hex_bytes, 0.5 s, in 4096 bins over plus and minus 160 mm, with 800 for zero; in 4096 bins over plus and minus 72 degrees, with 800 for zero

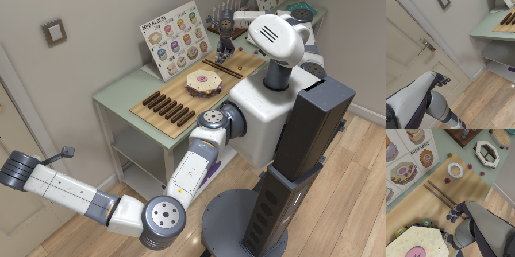R 143 816 1271, -30 87 -38, 50 49 72, 32, tips 14 23 124, 23 70 126, 6 71 126, -10 40 66, -21 39 60. L -410 702 447, 0 100 0, 58 0 -81, 96, tips 15 12 123, 21 -106 124, 4 -106 125, -13 -107 122, -28 -104 102. Base. Camera 925, 1 72 69, 100 -1 0

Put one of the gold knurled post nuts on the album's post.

70B9B17A07307A4465A83800800800800800800800800800800800800800800800800800800800800800000800800800800800800800800800800800800800800800800800800
